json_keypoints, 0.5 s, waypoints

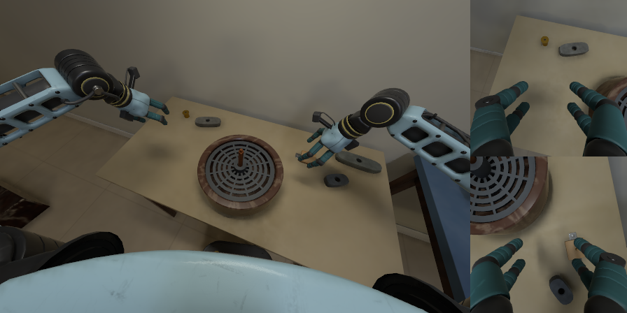R 457 -205 138, 12 30 -95, 90 -44 -2, 75, tips 18 -46 131, 19 45 131, -19 46 131, -19 -46 131. L 491 327 206, 48 -2 -88, -3 -100 0, 61, tips 19 39 131, 19 -38 131, -19 -39 131, -19 39 131. Base. Head 7 56. Camera 123 9 564, 55 7 -83, 12 -99 0
{"right": {"points": [441.9, -240.3, 251.2, 414.1, -183.8, 138.5, 499.7, -225.4, 136.7], "thumb": [18.3, -45.9, 130.9], "index": [18.6, 45.4, 131.1], "middle": [-18.6, 45.9, 131.3], "ring": [-18.6, -46.2, 131.1]}, "left": {"points": [432.6, 329.4, 311.1, 489.2, 286.7, 206.2, 491.9, 367.4, 205.9], "thumb": [18.6, 38.8, 131.1], "index": [18.6, -38.2, 131.1], "middle": [-18.6, -38.9, 131.2], "ring": [-18.6, 38.5, 131.1]}, "base": [0.0, 0.0, 0.000], "head": [0.123, 0.978]}

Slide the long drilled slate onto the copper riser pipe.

{"right": {"points": [497.4, -474.5, 181.8, 474.7, -394.1, 83.3, 564.7, -426.3, 82.6], "thumb": [18.3, -46.3, 130.9], "index": [18.6, 45.7, 131.1], "middle": [-18.6, 45.6, 131.0], "ring": [-18.6, -46.1, 130.6]}, "left": {"points": [432.8, 328.9, 311.2, 489.4, 286.0, 206.2, 492.1, 367.5, 206.0], "thumb": [18.6, 38.4, 131.0], "index": [18.6, -39.2, 130.9], "middle": [-18.6, -38.4, 131.2], "ring": [-18.6, 38.0, 131.5]}, "base": [0.0, 0.1, 0.000], "head": [0.124, 0.978]}
